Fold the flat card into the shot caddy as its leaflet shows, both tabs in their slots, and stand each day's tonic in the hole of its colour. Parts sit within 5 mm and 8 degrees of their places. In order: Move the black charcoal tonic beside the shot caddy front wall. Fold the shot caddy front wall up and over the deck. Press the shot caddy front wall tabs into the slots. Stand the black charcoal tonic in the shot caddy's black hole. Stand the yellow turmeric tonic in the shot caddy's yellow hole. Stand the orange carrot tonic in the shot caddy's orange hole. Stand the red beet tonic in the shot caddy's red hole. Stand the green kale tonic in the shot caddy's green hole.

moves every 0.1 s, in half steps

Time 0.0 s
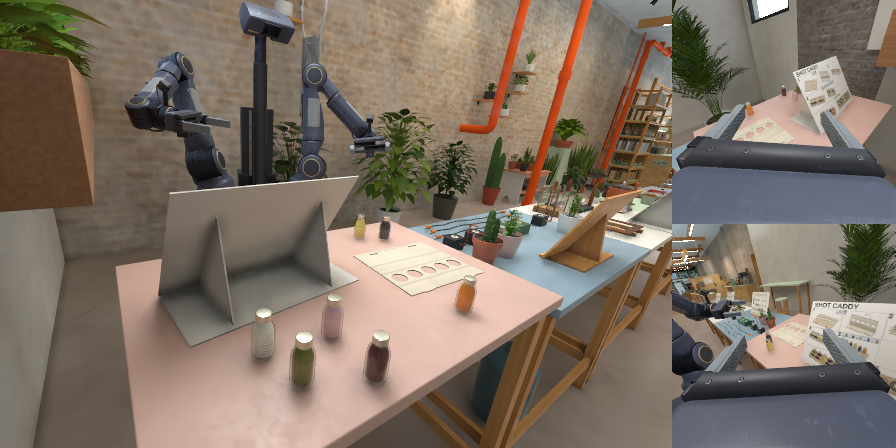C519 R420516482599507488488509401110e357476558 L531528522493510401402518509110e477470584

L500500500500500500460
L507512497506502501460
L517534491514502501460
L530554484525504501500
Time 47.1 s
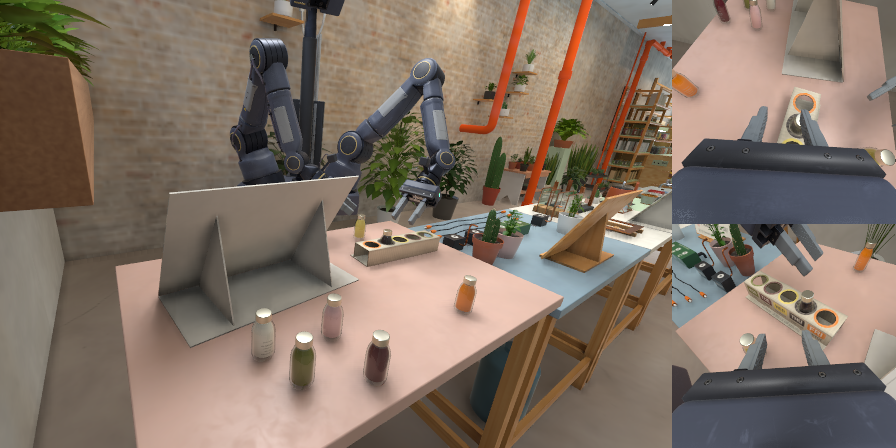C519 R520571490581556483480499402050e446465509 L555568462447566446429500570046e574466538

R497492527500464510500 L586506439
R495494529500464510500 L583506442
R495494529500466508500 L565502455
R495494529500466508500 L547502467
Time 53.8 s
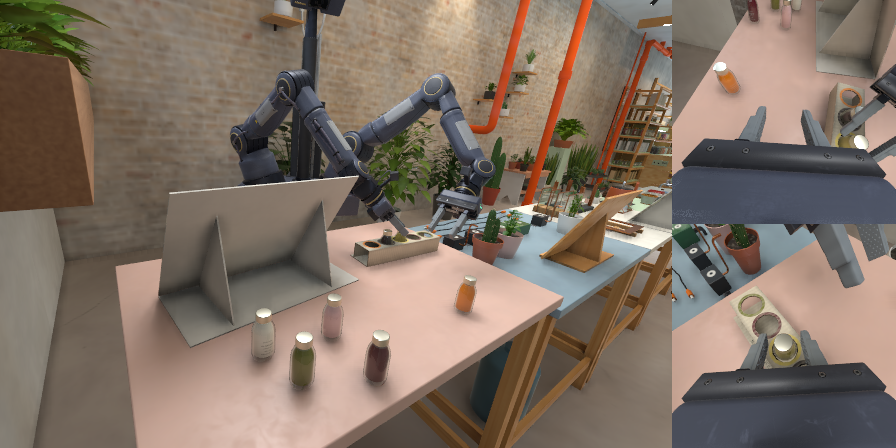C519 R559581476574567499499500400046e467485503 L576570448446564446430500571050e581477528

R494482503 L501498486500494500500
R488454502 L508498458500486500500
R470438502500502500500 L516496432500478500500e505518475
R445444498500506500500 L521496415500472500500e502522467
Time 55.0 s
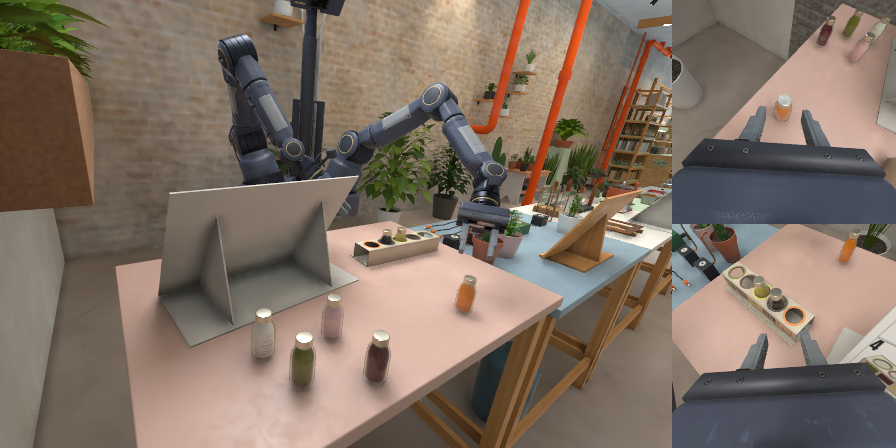C519 R511569471574566485480500402046e427467501 L585570414469564430408500540050e578485513

R395504493500512498500
R393502492500514500500
R393502492500514500500
R395502491500512498500
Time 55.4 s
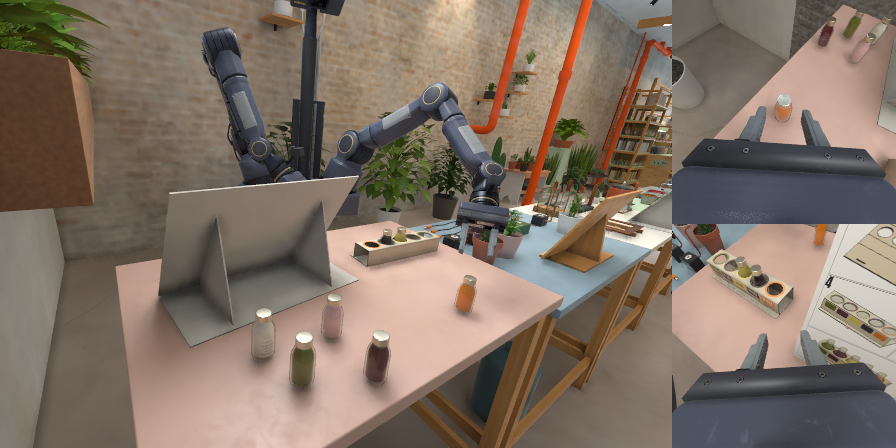C519 R491569469572565478471500404046e414464505 L585570414470564429408500539050e578485514

R392504490500512498500
R393504492500512500500
R397502493500512500500
R399502493500512498500
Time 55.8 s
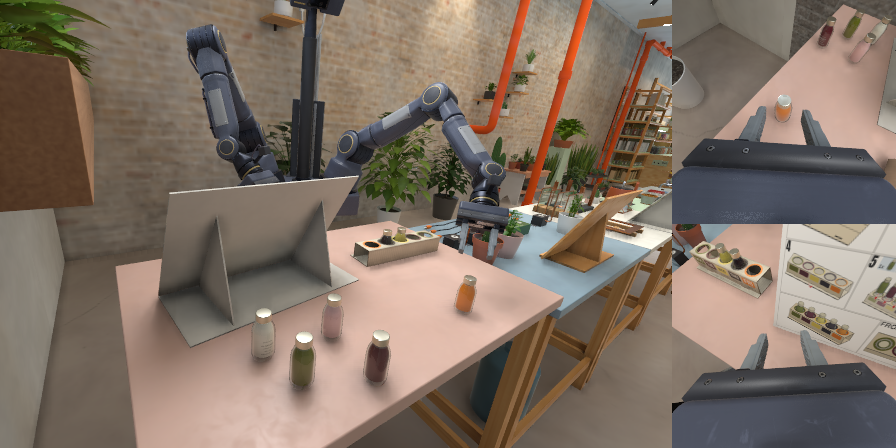C519 R465570466570564470461500408046e402462510 L585570414470564429408500540050e578485514

R419502493500510498500
R446502496500506500500
R469500500
R488498500500502500500
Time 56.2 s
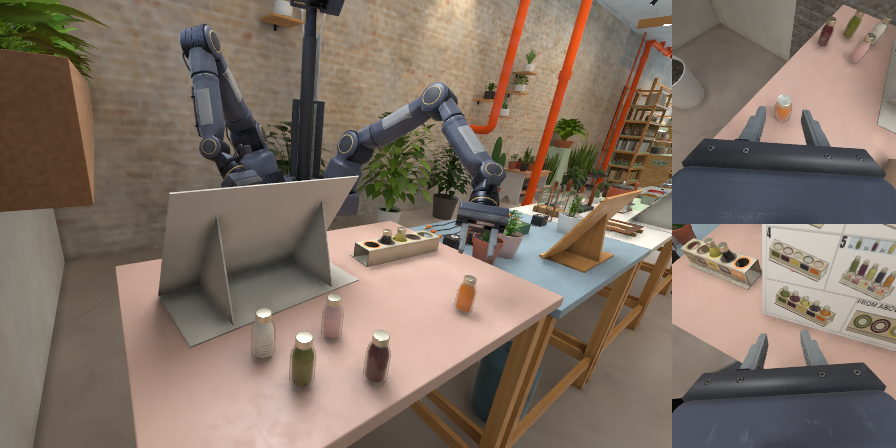C519 R455570465570564468458500409046e397462513 L585570414470564429408500539050e578485514

hold
R500500502
R498500502
L495506493
L488520478
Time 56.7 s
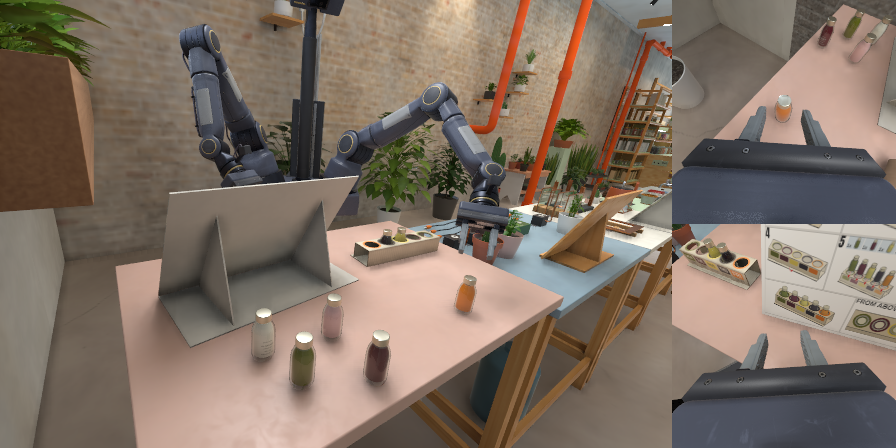C519 R455570465569564467457500410046e397462513 L584570413470564429408500539050e578486513

L479532465
L478536459
L478534461
L482530467
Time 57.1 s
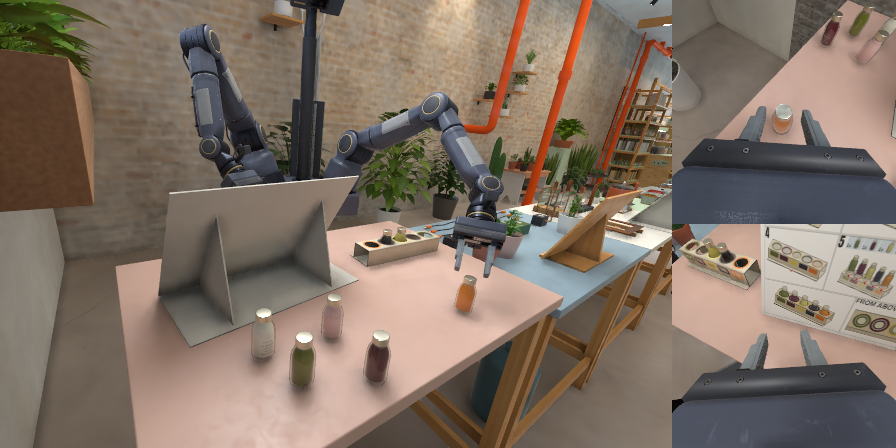C519 R455570465569564467457500410046e397462513 L581577406470564430408500540050e577493505

L485520476
L492508489
hold
hold
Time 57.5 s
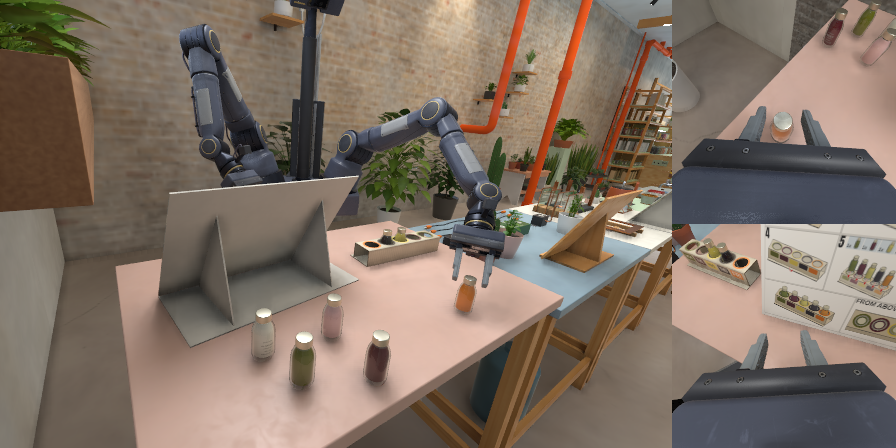C519 R455570465569564467457500410046e397462513 L579581401470564429408500540050e576496503

hold
L498498502500500500466
hold
hold
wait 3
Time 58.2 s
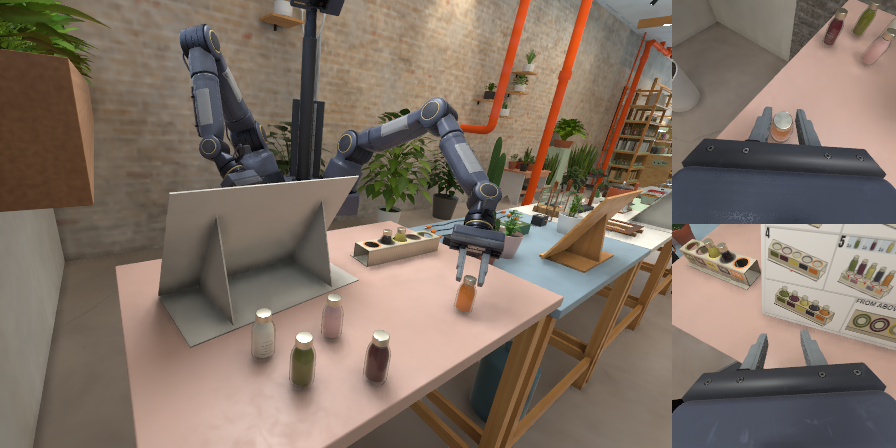C519 R455570465569564467457500410046e397462513 L579581401470564429408500539034e576496503

hold
hold
L498482502
L498454502
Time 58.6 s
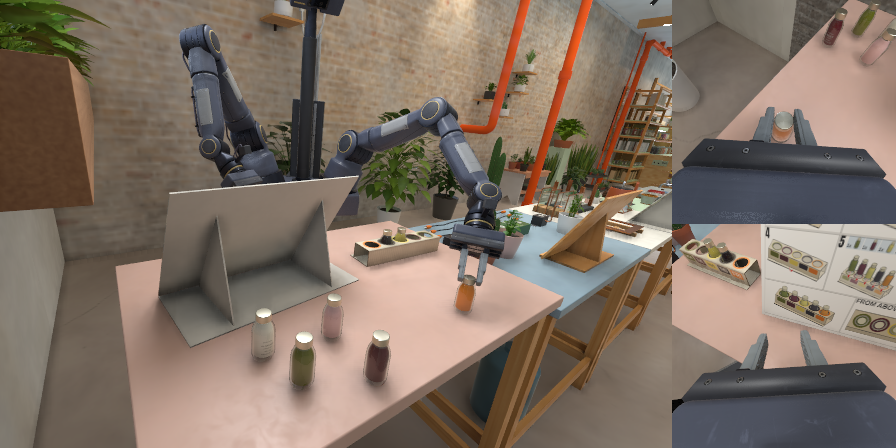C519 R455570465569564467457500410046e397462513 L579581401470564430408500539027e576495503

L486436515500502500500
L469432538500506500500
L452448560500508500500
L440468572500508500500
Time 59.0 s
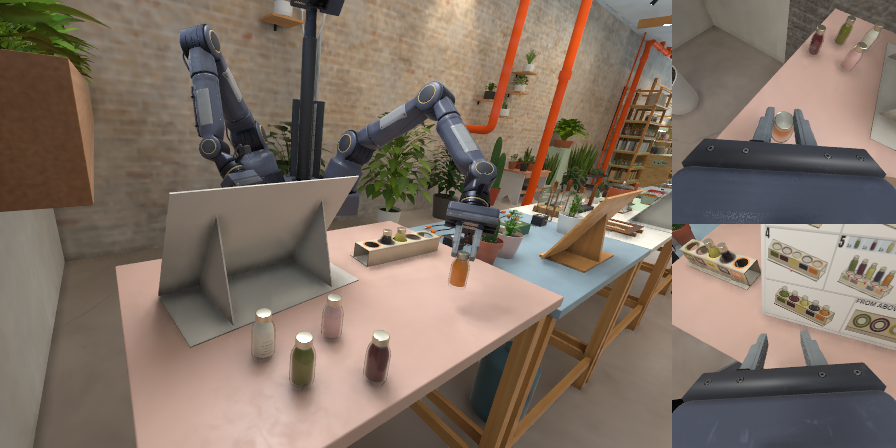C519 R455570465569564467457500410046e397462513 L574569407468564430409500542027e574483510

L435484577500510500500
L434486582500510500500
L434486582500510500500
L434486582500512500500
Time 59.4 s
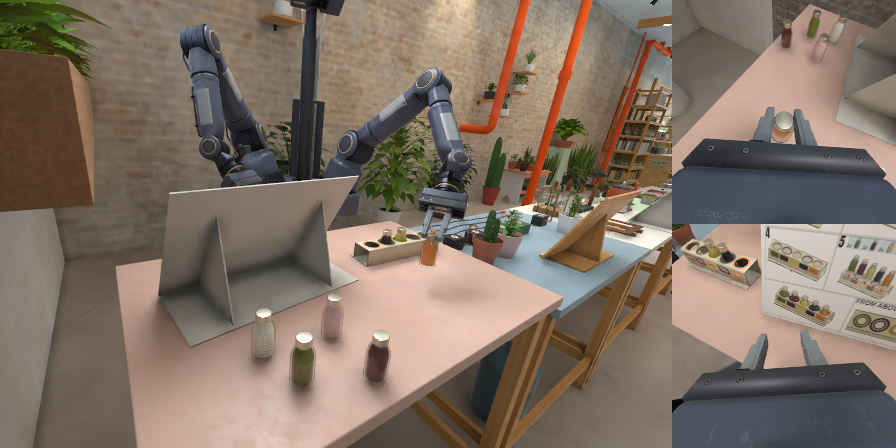C519 R455570465569564467457500410046e397462513 L559565425463564433412501548027e574473522

L432486582500512500500
L434486580500510500500
L436486579500510502500
L434486582500510502500e493476548
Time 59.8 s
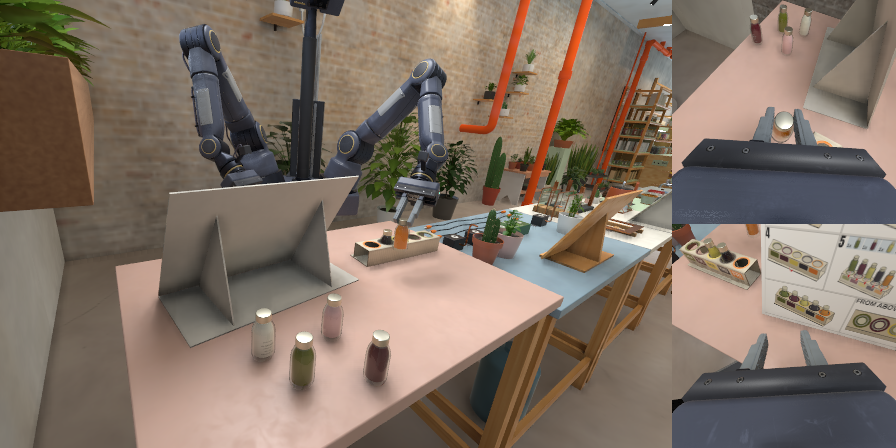C519 R455570465569564467457500410046e397462513 L545562442458564436416500555027e572466532

L434488582500512500500
L437492577500512500500
L449506563
L470524536500504500500
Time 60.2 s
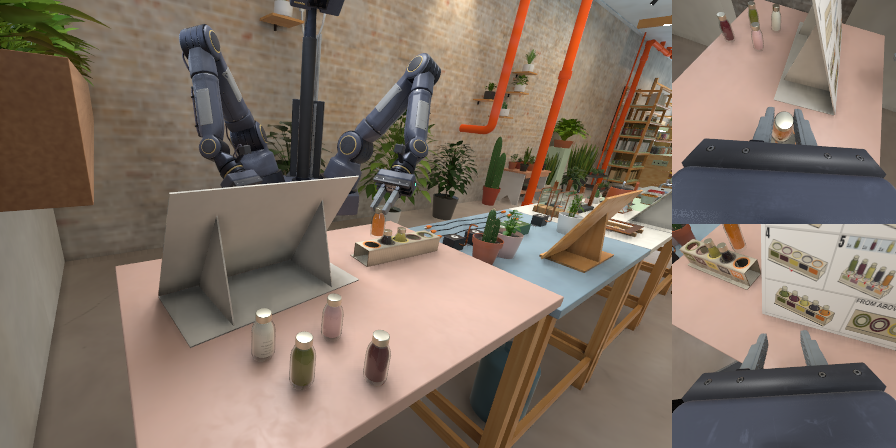C519 R455570465569564467457500410046e397462513 L533561456454564439420500560027e570462541

L487528519
L497514507
hold
L498498502
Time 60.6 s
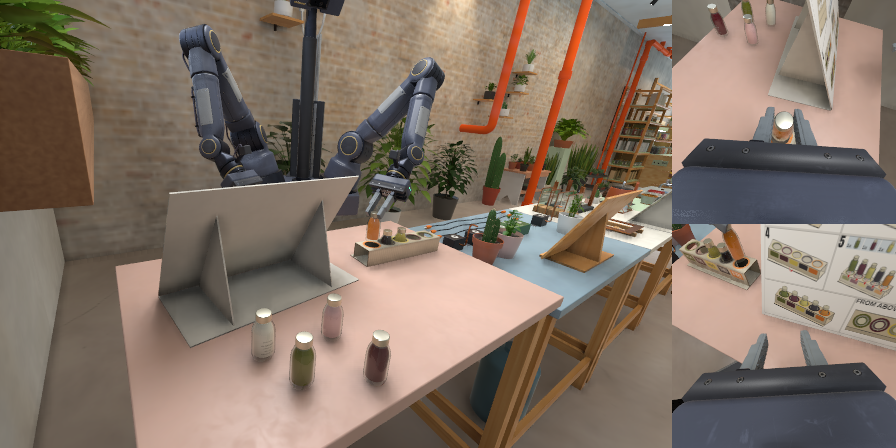C519 R455570465569564467457500410046e397462513 L531565459453564439421500561027e573465540

hold
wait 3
L500498500
hold
hold
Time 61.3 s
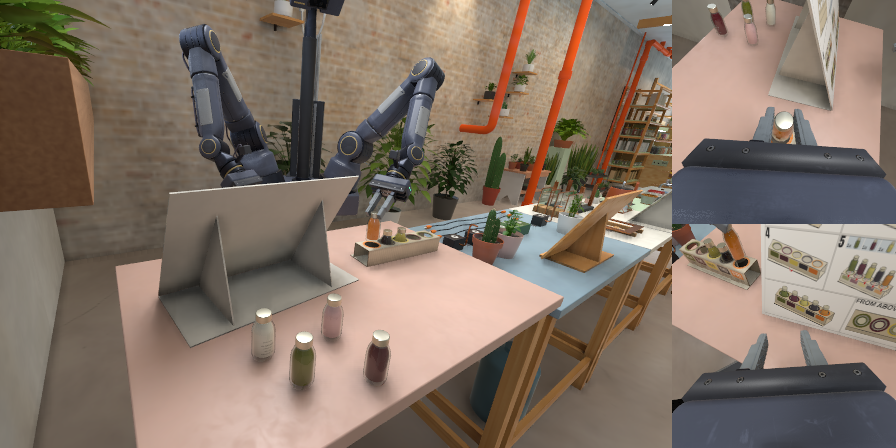C519 R455570465569564467457500410046e397462513 L531565459453564439421500561027e573465540

hold
L501506504
L501512504
L498514502
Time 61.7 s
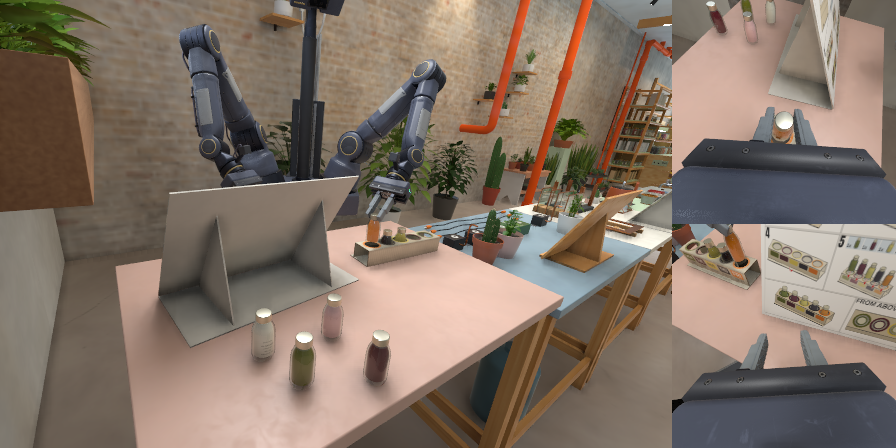C519 R455570465569564467457500410046e397462513 L531567459453564439421500561027e574466539

L498512502
L501510504
L500508502
L498504502
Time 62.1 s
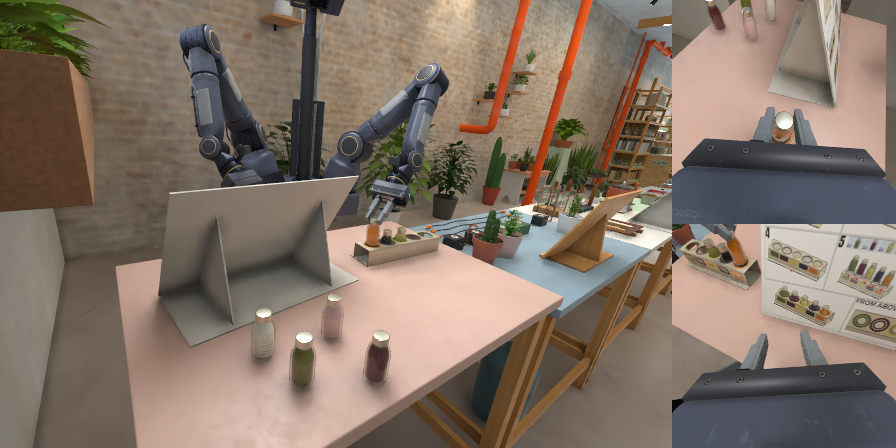C519 R455570465569564467457500410046e397462513 L531570459453564439421500561027e577469538

hold
hold
hold
L498520502
L500542502
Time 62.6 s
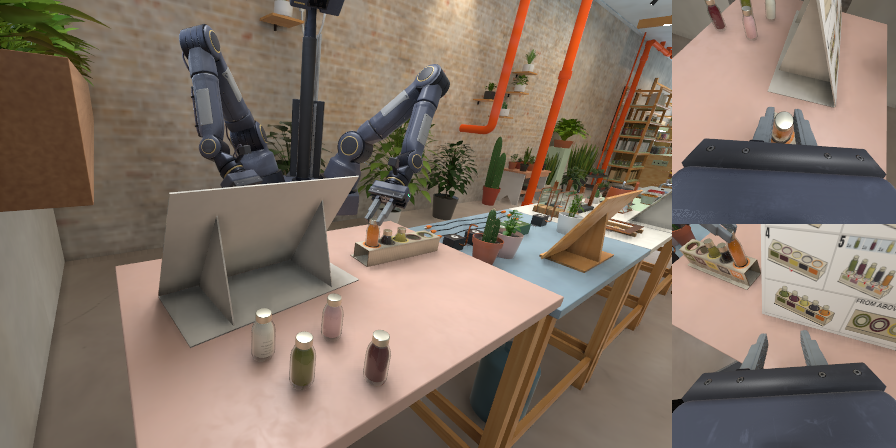C519 R455570465569564467457500410046e397462513 L531571460453564439421500561027e579471537

L500548502
L498542502e541554488
L498524502
hold
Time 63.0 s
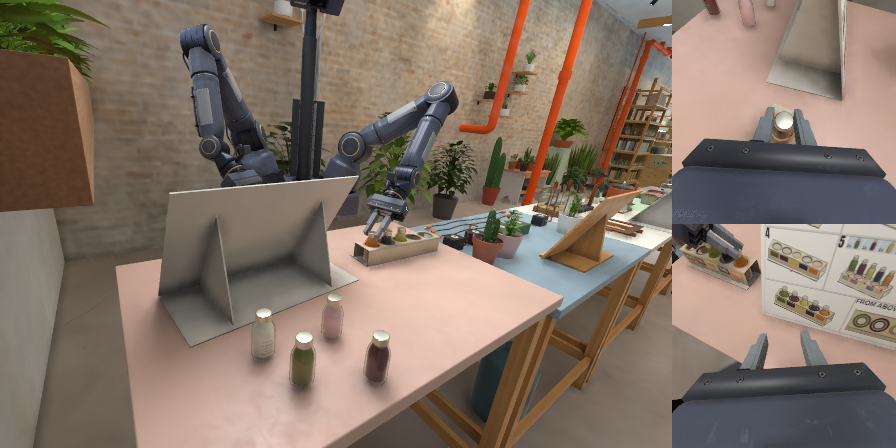C519 R455570465569564467457500410046e397462513 L531580459453564439421500561027e587482535

L498500502
hold
hold
L498498502
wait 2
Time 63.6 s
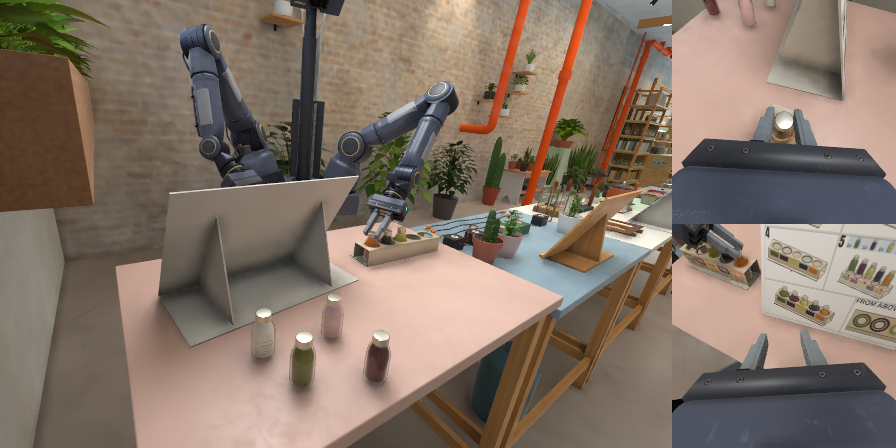C519 R455570465569564467457500410046e397462513 L531580459453564439421500561027e587482535

hold
L498498502500500500523
hold
hold
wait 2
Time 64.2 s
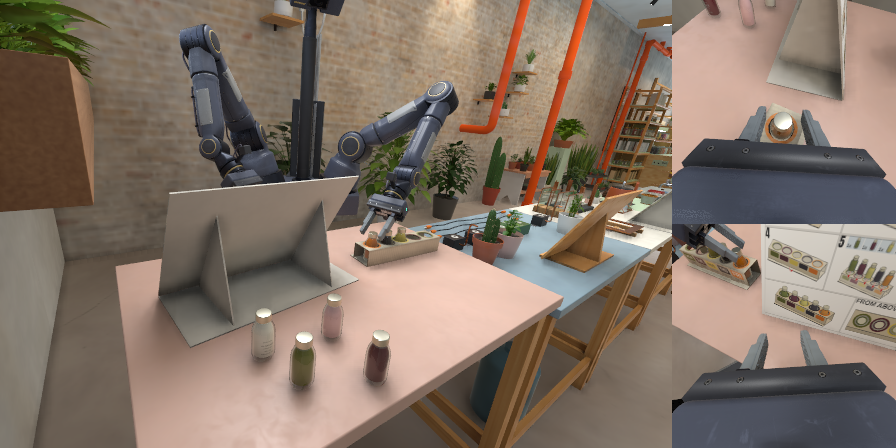C519 R455570465569564467457500410046e397462513 L531580460453564439421500561050e587482535

hold
L500498502
L503474506
L510446508
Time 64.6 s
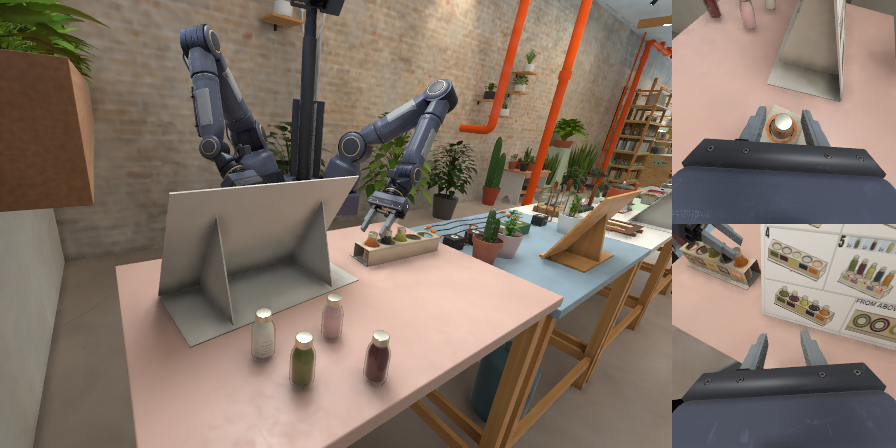C519 R455570465569564467457500410046e397462513 L531577460453564439421500561050e587480537

L533440502500496500500
L559448487500492500500
L582470470500488500500
L596490459500486502500
